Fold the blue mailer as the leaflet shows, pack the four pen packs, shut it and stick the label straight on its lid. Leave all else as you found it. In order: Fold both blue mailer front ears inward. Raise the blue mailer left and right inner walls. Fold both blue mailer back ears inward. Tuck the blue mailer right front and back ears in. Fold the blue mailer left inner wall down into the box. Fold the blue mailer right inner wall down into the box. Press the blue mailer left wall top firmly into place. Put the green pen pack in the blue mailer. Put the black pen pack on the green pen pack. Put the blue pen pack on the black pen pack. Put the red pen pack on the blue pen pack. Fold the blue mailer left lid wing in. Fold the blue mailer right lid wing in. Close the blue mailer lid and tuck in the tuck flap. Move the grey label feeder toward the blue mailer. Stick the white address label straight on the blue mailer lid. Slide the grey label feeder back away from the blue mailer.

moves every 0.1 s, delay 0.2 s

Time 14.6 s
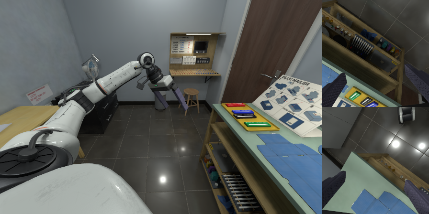C531 R608576260514593467456536582128e602513207 L520580379552585504439534572128e426553341 E548531

B500500556
B500500550
B500500544
R500500499 B500500538
L501500500 B500500532
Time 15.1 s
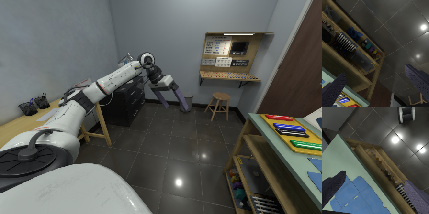C531 R608576260514593467456536582128e602513207 L520580379552585504439534572128e426553341 E548531

B500500525
B500500517
R501500499 L501500499 B500500510
B501500503
B506500500
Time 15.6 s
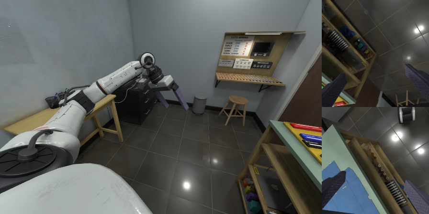C531 R608576259514593467456536582128e602513206 L520580379552585504439534572128e427553341 E548531

B515500500
B525500500
L502501502500500501500 B533500500
B541500500
B548500500
